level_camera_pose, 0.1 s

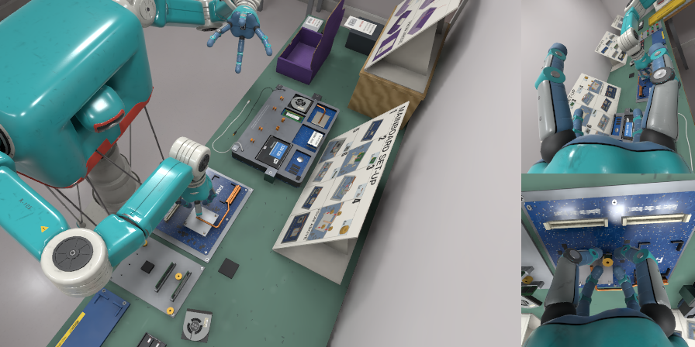R -105 824 433, 0 100 0, 97 0 25, 26, tips 0 -20 124, 20 0 123, 0 20 123, -20 0 123. L -9 551 727, -7 7 -100, -100 -5 7, 126, tips 0 73 123, 73 0 123, 0 -73 123, -73 0 123. Base. Camera 866, 6 84 54, 100 -8 0
R474706358500600500597500525026t500500500i500500500m500500500r500500500 L498638432493507400400495507126t500500500i500500500m500500500r500500500 B500500500

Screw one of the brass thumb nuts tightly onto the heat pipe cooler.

R474707358499600500575500567021t500505500i495500500m500496500r505500500
